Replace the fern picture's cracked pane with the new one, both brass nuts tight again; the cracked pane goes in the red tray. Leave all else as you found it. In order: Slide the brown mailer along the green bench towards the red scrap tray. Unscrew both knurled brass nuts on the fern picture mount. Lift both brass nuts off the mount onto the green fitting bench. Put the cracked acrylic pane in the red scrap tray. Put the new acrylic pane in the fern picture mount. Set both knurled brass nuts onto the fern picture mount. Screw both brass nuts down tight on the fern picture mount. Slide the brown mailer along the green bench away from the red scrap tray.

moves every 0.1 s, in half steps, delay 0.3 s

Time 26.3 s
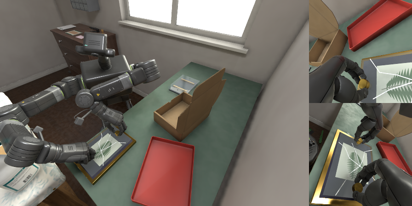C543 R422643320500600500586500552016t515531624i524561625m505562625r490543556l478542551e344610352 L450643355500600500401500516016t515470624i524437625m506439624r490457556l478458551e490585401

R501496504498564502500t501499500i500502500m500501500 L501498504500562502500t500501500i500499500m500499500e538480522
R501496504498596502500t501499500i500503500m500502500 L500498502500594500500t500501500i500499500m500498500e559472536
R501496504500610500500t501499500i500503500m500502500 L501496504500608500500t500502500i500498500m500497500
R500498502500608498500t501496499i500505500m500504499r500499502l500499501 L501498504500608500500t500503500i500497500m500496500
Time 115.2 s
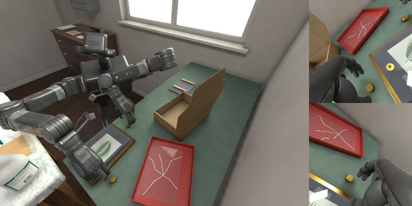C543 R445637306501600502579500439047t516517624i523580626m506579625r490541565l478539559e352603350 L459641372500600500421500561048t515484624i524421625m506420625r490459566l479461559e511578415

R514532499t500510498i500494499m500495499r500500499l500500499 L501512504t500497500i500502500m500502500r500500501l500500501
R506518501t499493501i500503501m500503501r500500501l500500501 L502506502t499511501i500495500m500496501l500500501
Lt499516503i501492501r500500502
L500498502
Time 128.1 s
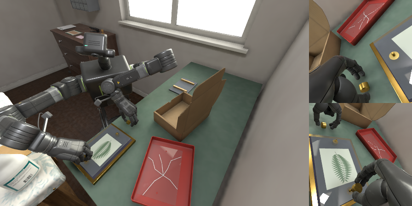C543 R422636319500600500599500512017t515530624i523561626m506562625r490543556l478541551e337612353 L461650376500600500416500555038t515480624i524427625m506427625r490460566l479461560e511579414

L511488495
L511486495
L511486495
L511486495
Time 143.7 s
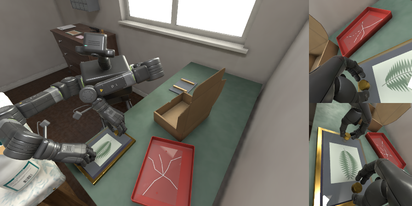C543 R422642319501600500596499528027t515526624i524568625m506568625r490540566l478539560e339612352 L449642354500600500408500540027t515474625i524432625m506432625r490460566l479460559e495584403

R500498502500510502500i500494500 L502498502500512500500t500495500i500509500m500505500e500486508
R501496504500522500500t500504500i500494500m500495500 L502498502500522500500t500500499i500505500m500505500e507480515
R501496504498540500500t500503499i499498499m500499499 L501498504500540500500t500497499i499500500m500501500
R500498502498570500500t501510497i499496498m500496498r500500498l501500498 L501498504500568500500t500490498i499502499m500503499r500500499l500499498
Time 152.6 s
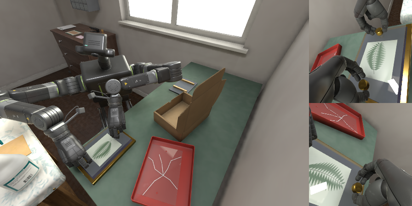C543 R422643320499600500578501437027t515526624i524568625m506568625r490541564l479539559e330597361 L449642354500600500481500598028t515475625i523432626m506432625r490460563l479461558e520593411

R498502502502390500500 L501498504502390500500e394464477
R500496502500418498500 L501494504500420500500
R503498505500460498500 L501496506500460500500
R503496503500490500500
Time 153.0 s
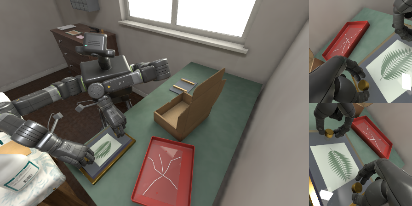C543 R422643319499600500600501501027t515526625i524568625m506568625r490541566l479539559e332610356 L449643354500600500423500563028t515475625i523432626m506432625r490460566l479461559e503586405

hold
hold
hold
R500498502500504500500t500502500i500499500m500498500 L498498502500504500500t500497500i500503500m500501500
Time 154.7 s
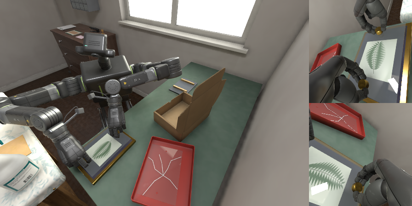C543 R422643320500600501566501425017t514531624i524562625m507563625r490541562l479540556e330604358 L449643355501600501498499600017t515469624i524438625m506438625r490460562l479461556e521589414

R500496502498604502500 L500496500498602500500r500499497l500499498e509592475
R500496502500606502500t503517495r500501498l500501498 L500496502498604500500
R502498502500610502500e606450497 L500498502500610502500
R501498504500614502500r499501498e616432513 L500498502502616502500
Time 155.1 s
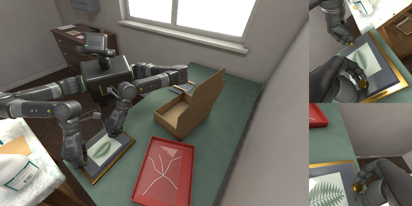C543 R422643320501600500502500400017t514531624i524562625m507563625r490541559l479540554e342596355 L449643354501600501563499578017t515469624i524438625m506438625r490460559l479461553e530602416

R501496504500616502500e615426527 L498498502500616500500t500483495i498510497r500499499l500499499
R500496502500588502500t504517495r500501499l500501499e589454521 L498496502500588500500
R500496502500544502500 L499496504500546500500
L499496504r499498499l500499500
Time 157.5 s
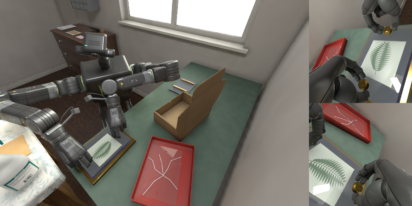C543 R422642320499600500587501450027t515526625i524568625m507568626r490540562l478539556e329600360 L449643354499600500466500594028t515475625i523432625m506432625r490459562l478460556e514589409

R503494505500438498500 L501494504500438498500r500500502
L501498506l500501501
R500498502 Lr500501501
hold
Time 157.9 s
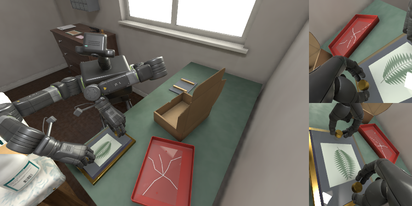C543 R422643319500600500599500517027t515526625i524568625m507568626r490540565l479539559e336610354 L449643354500600500414500550028t515475625i523432625m507432625r490459564l479460558e497583404

Rt500502500i500498500m500498500 Lt500497500i500502500m500501500
R500498502500504502500t500506500i500495500m500494500 L500498502500504500500t500494500i500505500m500505500e497494503
R500498502500508502500i500495500 L500498502500508500500t500494500i500505500e497488507
R500498502500518500500t500502500i500495500m500494500 L500498502500518500500t500497500i500505500m500505500e508488510
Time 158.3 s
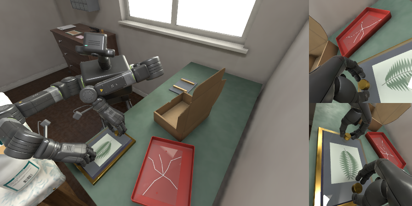C543 R422642320500600500596500527027t515526625i524568625m507568626r490540566l479539559e338611353 L449642354500600500409500541028t515475625i523432625m507432625r490460566l478461559e494583403

R500496502498532500500t500500499i500495500m500499500 L500498502500532500500t500500499i500501500m500505500
R500498502498560500500t501507498i500498499m499496498 L502498502500558500500t500492498i500503499m500502499
R500498502500586500500t501513497i499496498m499494497r500500498l500500498 L500498502500584502500t501485496i499506498m500504498r500500497l501499498
R500498502500600500500t502517495i499494497m499492496r500500497 L500498502500600502500t501482495i499507498m499505497e589520529
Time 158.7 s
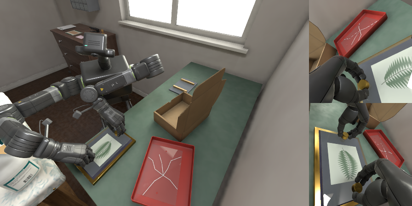C543 R422642320500600500598500522020t515529625i524563626m507564626r490540566l479539559e337611353 L449643354500600500411500546020t515471625i524436626m507437625r490460566l478461559e494581404

R503498503500602500500t502517495i498492498m500491497l501500497 L500498502500604502500i499507498r500500497l501499497
R503498503500602500500t502517495i498492498m500491496r500500497e495460513 L502498502498604500500t501483495m500506497r500500497e589538533
R502496502500604498500r500500497l501501498 L502498502498604500500i499508497m500507497l500500498
R502496502500606500500l500500498 L500498502498606500500t500482494r500500497l500500498e578556529
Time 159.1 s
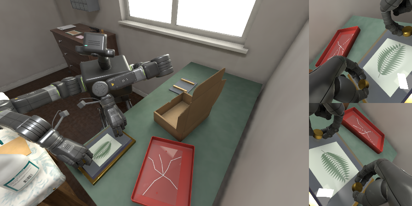C543 R422643320499600500593501464017t515531624i524562625m506563625r490540563l479539557e330608357 L449643354500600501451499587017t516469624i524437625m506438625r490460563l479460558e506583408

R500498502500606500500r500500497l500500498 L500498502500606502500l500500498
R500498502498606500500 L500498502500604502500r500499497l500499498
R500498502498604500500r500501497l500501498e584456481 L500496502500602502500
R500498502500604502500 L500496502498602500500t501483495r500499498l500499498e517584484
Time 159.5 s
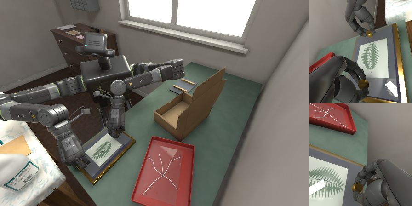C543 R422643320500600501549501413017t515531624i523562625m506562625r491540560l479540555e332601359 L449643354501600500519500598016t515469624i524438625m506438625r490460560l479460555e523591415

R500498502500606502500 L500498502498606500500e496596466
R500498502500608502500r499501499l500501499e606470486 L500498502500608500500
R500500502500612502500e611454502 L500498502500612500500r500499499l500499499
R498498502500616500500e617442517 L498498502500616500500
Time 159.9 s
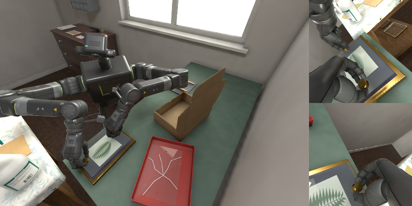C543 R422643320500600500482500402017t515531624i523562625m506562625r491541557l479540552e345593356 L449643354501600500577499564016t515469624i524437625m506438625r490459558l478459552e530605415

R498496502500600500500m500492497r500501499l500501499e596456517 L498498502500600502500
R498498502500558500500 L498498502500558502500i498509498r500499499
hold
R499498504
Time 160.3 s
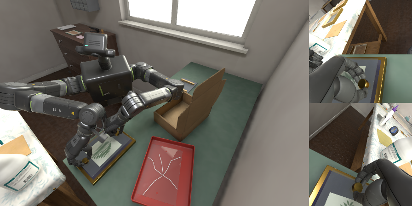C543 R422643319500600500420500440017t514531624i523562625m506562625r490541557l478541552e365584356 L450643354500600500600500495016t515469624i524437625m506437625r490458557l478458551e523617406

hold
Rt502514496i499494498m500493497r500501500 Lt500487496i499507498m500506498
R500498502500494500500t501505499i500498499m500497499 L499496504498494500500t500495499i500503499m500502499
R500498502500482500500t500499500i500501500m500501500r500499500 L499496504498482500500t500501500i500499500m500499500
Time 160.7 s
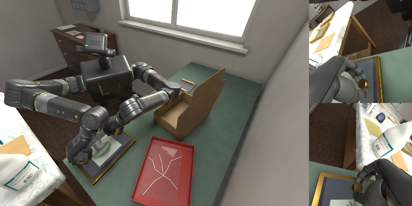C543 R422643319500600500411500454017t514531624i523562625m506563625r490542556l478542551e372581357 L449643354500600501598500479017t515469624i524437626m506437625r490457556l478458551e518618402

R500498502502446500500t500499500m500501500r500499500 L500498502500446498500t500501500
R500498502502410500500t500498500i500502500m500502500e430496508 L500498502500410498500t500501500i500498500m500498500
R498496502500388500500t499498500i500502500m500502500 L500498502500388500500t501501500i500497500m500498500
R499496504498388500500t499496500i500504500m500504500 L501496504498388500500t501503500i500496500m500496500
R501496504498390500500r500500501l500500501e399528508 L500496502498390500500m500497500r500500501l500500501
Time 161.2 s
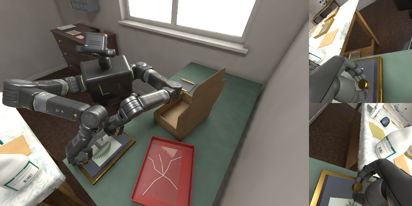C543 R422643319500600500419500441020t515529625i524564625m506564626r490542556l478542551e368581357 L449643354500600500600500493020t514471625i524436626m506436625r490457556l478458551e521618404

R500498502500392500500t500498500r500499502l500498504 L500498500498392500500r500500503l501502503
R500498502500392498500t501500500r500499506l501497504 L498498502498392502500r500501504l501503504
R498498500502392498500l500499503e412554512 L498498502500390502500r500502507l500501504
R498498500500392498500l500500502 L498496502500390500500l500500503
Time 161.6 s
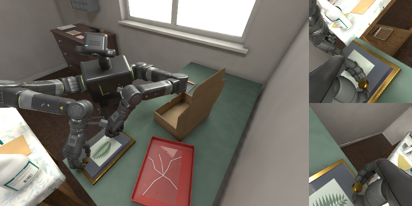C543 R422643320499600500480500402027t514525625i524567625m506568626r490542556l478542551e350584359 L450643354501600500578499562027t515474625i524432626m506432625r490457556l478458551e530610413

R498496500500396498500r500500502l500500502 L500496500500394500500m501500500r499500503l500500503e436440471
R500498502500400498500r500500502 L500498502498398500500r500500502
R502496500502402498500r500500502l500500502e486560485 L500498502500400500500i500501500r500500502e419454467
R502498502502400500500r500500502 L502500502500400498500l501500501
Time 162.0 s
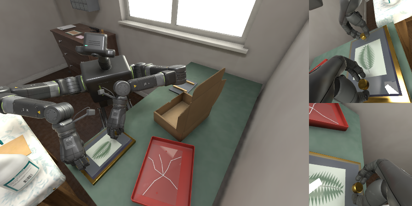C543 R422643320499600500550501413028t515525625i524568625m506569626r490541562l478540555e333593361 L449643354500600501517499598028t515474625i524431626m506432625r490460563l478460556e525597413

R500498500502396500500r500500502l500500502e528582461 L502498502502396498500
R500496502500392498500l501500501 L501496504502392500500e396460474
R501500504500400498500l501499501 L499496504502398500500l500501501e403456487
R501498504500436498500 L499496504500436498500
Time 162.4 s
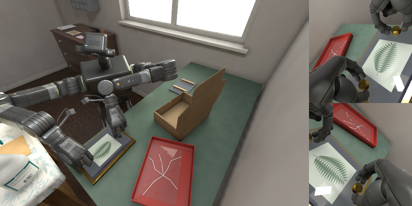C543 R422643320499600500593501464028t515525625i524568625m506569626r490541564l478540558e330603359 L449643354500600499452500588027t515474625i524432626m507432625r490459565l478460558e511588407

R503496503500472500500 L501496504500474500500
hold
hold
hold
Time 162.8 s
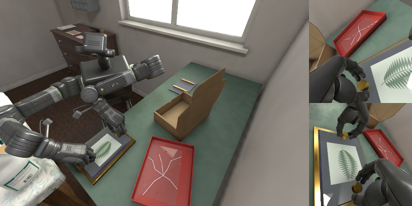C543 R422643320500600500598500521028t515525625i524568625m506569626r490541566l479539559e338612353 L449643354500600500411500546027t515475625i524432626m507432625r490459566l479461559e494581404

R500498502500504500500t500502500i500499500m500498500 L498498502500504500500t500497499i500502499m500501500
R500498502500510500500t500506500i500495500m500494500 L500498502500508500500t500494499i500506499m500505500
R500498502500522500500 L501498504500522500500t500494500i500505500
R500496502498538500500t500501500i500495500m500494500 L501498504500538500500t500501500i500504500m500505500
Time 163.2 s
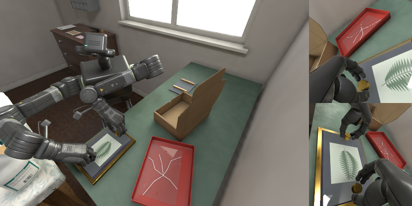C543 R422643320500600500596500527028t515525625i524568625m506569626r490541566l479539559e339612352 L449643354500600500409500542027t515475625i524432626m507432625r490459566l479461560e494582404

R501496504498564500500i500495500m500498499 L503498503500564500500i500499500m500502500e547500518
R501498504500588500500t501506498i500498499m500497498 L502500502500588500500t500493498i499502499m499502499
R500498502500602500500t501513496i499497498m499495497r500500498l500500498e463470527 L501498504500600500500t501486497i499505499m499504498r500500497l501500498
R500498502500604500500t502519495i499494498m499492497r500500497 L501498504500602500500t501482495i499508498m499507497
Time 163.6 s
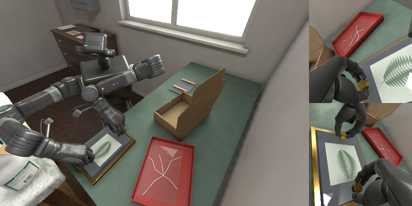C543 R422643319500600500599500514020t515528625i524564626m507564626r490541566l479539559e336612354 L449643354500600500416500554020t516472625i524437625m507436625r490459566l479461560e497582405

R500496502500604500500t502518495i498492498m499491497l501500497 L502498502500602502500m500507497r500500497l501499497e589540533
R502496502500606498500r500500497 L502498502500606502500t500484495i498510497m500508497r500500497l501500497
R502496502498606500500r500500497l501501498 L502498502500606502500l501500497
R502496502498604500500i499492497l500500498e556456485 L500498502498604502500r500500497l500500498e564564522
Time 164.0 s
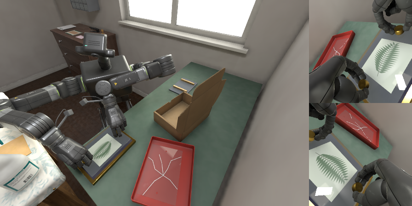C543 R422643320499600500588501453017t515531624i524563625m506563625r490541564l479539558e329607358 L449643354501600500462500593017t516470624i524437625m506438625r490460564l479461558e512584410

R500496502500604500500r500500497l500500498 L500498502498602502500r500500497l500500498
R500496502500604500500 L500498502500602502500
R500498502500604500500r499501497l500501498e592462481 L500498500500604502500i499509497r500499497l500499498e513598477
R500498502500606502500 L500498502500608502500e491610459
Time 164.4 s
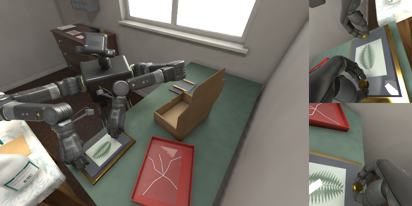C543 R422643320500600500537500407017t515531624i523562625m505562625r491540561l479540555e335600357 L449643354501600501531499595017t516470624i523437625m506438625r490460561l479461555e526595416

R500498502500612502500e612452495 L500498502500612502500
R500498502500616502500t501517495r500501499l500501499e614434513 L500498502500616500500
R498496502498618500500e614438522 L500498502500616500500t500485495r499499499l500499499
R498496502498588500500e586464516 L500498502498588502500
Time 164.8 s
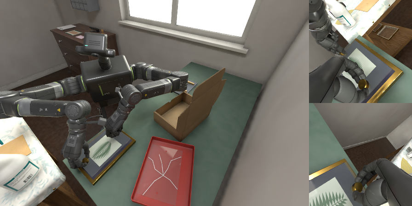C543 R422643320500600500469500405017t515531624i524562625m506562625r490541558l479540553e351592354 L449643354501600500585499553017t516470624i524438625m506438625r490459557l479460552e530611412

R500496502500544500500r500501499l500501499 L500498502500546502500
Lm500507497r500499499
Lt499490497i499507498m500505498l500499500
hold
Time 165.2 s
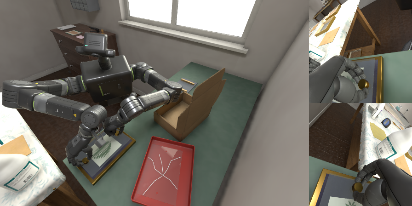C543 R422643319500600500414500449017t515531624i524562625m505562625r490542557l478541552e371582357 L449643354500600500599500484017t515470624i524438625m506438625r490458556l478459551e519619403

R500498502500498500500t501511497i499495499m500494498 L500498502498498498500t499493499i499504499m500503499
R500498502500492500500t500503500i500499500m500499500 L500498502498490498500t500498500i500501500m500501500l500501500
R500498502500472500500t500499500i500501500m500501500 L500498502500472498500t501500500i500499500m500499500
R500498502500434500500t500499500i500501500m500501500e452492507 L500498502500434500500t501501500i500499500m500499500
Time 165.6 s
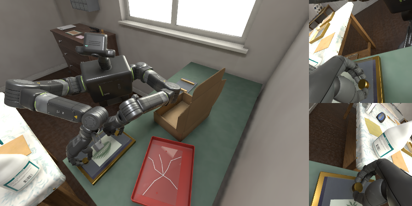C543 R422643319500600500411500454017t515531624i524562625m505562626r490543556l478542551e372582357 L449643354500600501598500479017t515470624i524438625m506438625r490457556l478458551e518619402

R498498502500402500500t500498500i500502500m500502500 L500498502500402500500t501502500i500498500m500498500
R499496504500388500500t500498500i500503500m500502500 L501498504498388500500t501502500i500497500m500498500
R499496504500388500500t499497500m500504500e397520509 L500496502498388500500t500502499m500498499
R498496502500390498500r500499502l500499501 L498496502498390500500
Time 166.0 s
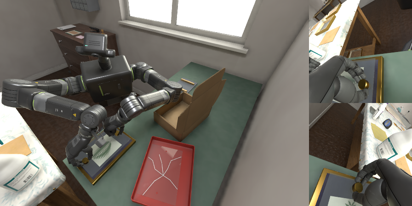C543 R422643319500600501422500437020t515529625i524564625m505564626r490543556l478542551e368581358 L449643354501600500600499499020t515472624i524436625m506436625r490457556l478459551e522618405

R498498502500394498500t500498499i500501500m500502499r500499504l500498504 L498496502498392502500t500501500i500499500m500498500r500502502l501501502
R498498500500394498500i500501500m501500499l501497504e408548510 L498498502498392502500r500502506l501501503
R500498502500390498500t501500500r500499506l501499505 L498498502500390500500r500500505l501502504
R500496502500392498500i500501500 L498496502500394500500r500501503l501501505
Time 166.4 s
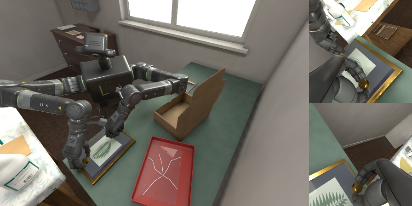C543 R422643320499600501477501403026t515526625i524566625m505567626r490543556l478542551e348584359 L450643354501600500580499559025t516473624i524433625m506434625r490457556l478459551e530610413

R500498500500398498500r500499505l500500503 L500498502500396500500i500499500r500500502
R500498498500402498500r500500502 L500498500498400500500r500500502l500500503
R502498500500402498500r500500502l500500502e492560483 L500498502500400500500r500500502l500500502e420458465
R500496502500400500500e512574471 L500498502500398498500r500500502l500500502
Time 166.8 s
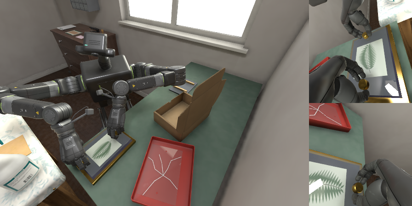C543 R422643320499600500555501416028t515525624i524567625m506568625r490541563l479540557e332593361 L449643354500600500513500599027t515474624i524433625m506433625r490459561l479461555e525598412

R500498502500394500500 L501498504502394498500r500500502e400450473
R500498502502390500500 L501498504502390500500r500500502e388440484
R503498503500408498500 L501496504500408500500
R503496503500448498500 L501496504500448500500
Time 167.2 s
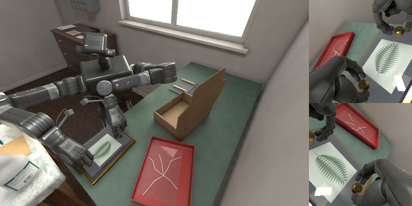C543 R422643319499600500592501460028t515525625i524568625m506568625r490540566l478539559e330605358 L449643354499600500456500590027t515474624i524432625m506433625r490459563l478461558e510590406

hold
L501498504500498500500
hold
Lt499500500
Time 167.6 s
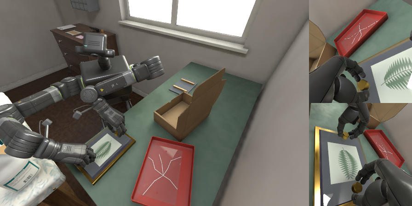C543 R422643319500600500597500525028t515525625i524568625m506568625r490540566l478539559e338611353 L449643354500600500410500543027t515474624i524432625m506433625r490459565l478461560e494583403

Rt500504500i500498500m500498500 L500498502t499498500i500503500m501502500
R500498502500504500500t500506500i500495500m500495500 L502498502500504500500t500495500i500505500m501504500
R500498502500510500500 L502498502500510500500i500506500m500505500
R501498504500522500500t500500499i500495500m500495500 L500498502500522500500t500501500i500506500m500505500
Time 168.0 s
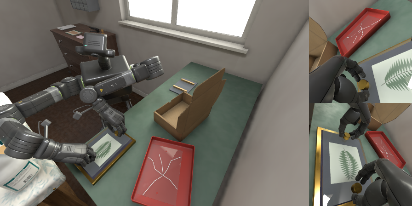C543 R422643320500600500597500526028t515525625i524568625m506568625r490540566l478539559e338611353 L449643354500600500409500542027t515474624i524432625m506433625r490459565l478461560e494583403

R501498504498536500500i500495500m500498500 L502498502500538500500t500501500i500505500m500505500e525496511
R501498504498564502500t500506498i499499499 L502498502500564500500t500495499i499502499m500501499
R498498502500588500500t501514497i499497499m500497498r500500498l501500498 L501498504500588500500t501487497i499503498m500502498r500500498l501500498
R498498502500600500500t502518496i498495498m499494497r500500497 L499498504500600500500t501480494i498505497m499504497r500500497e589520531
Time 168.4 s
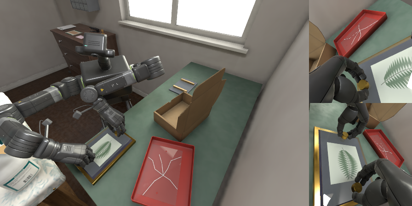C543 R422643319500600500598500519020t515528625i524563625m506563625r490540566l478539559e337611353 L449643354500600500412500548020t515472625i524437626m506437625r490459565l478461560e495583404

R500496502500602498500t502517496i499493498m499492497l501500497 L500498502500602502500i499507498m499506498l501500497
R502496502500604500500i498491497m499491496r500500497 L502496502500604502500i499509497m500507497r500500497
R502498502500606500500r500500497l501500498 L502496502500606502500r500500497l501500497e586548534
R502498502498606500500r500500497l500500498 L502498502498606500500t500485495
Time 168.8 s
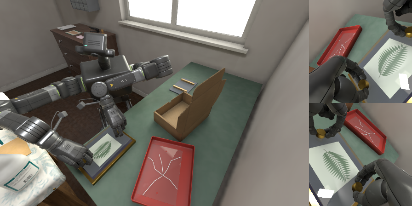C543 R422643320499600500595501468017t515531624i524563625m506564625r490540564l479540558e330608358 L449643354501600500448500585017t516470624i524438625m506438625r490459564l479461558e508584408

R500496502498606500500 L502496502498604502500r500500497l500500498
R500498502498604500500t502516495r500500497l500500498e571460480 L500496502500602502500i498508498l500500498
R500498502500602500500 L502496502500602502500
R500498502500602500500r500501497l500501498e590462482 L500496502500602502500r500499498l500499498e511594477
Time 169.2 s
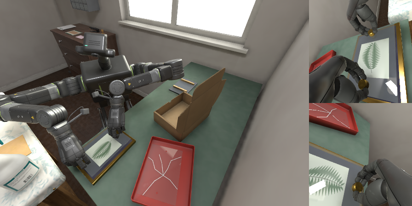C543 R422643320499600501560501420017t515531624i524563625m505563625r490540561l479540555e332601358 L449643354501600501506499600017t516470624i525438625m506438624r490460561l479461555e524592415

R500498500500606500500 L500496500500606502500e491608461
R500498502500612500500e608452496 L500498502500612502500
R500498502500616502500m500493498r499501499l500501499e616432515 L500498502500618502500t500485496i498509497r499499499l500499499
R498498502498616502500e613444518 L500496502500616500500
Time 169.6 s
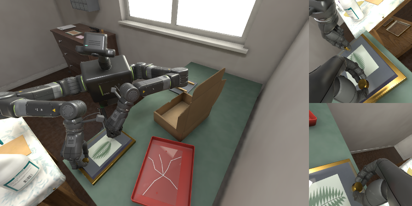C543 R422643320500600501487501401017t515531624i524563625m505563625r491540558l479540553e346594355 L449643354501600500574499567017t516469624i524438625m507437625r490459558l479461553e530606415

R498496502498588502500 L498496502500588500500
R498498502498544500500m500493497r500502499 L498496502500544500500r500498499l500499499
L498496502500512500500
hold
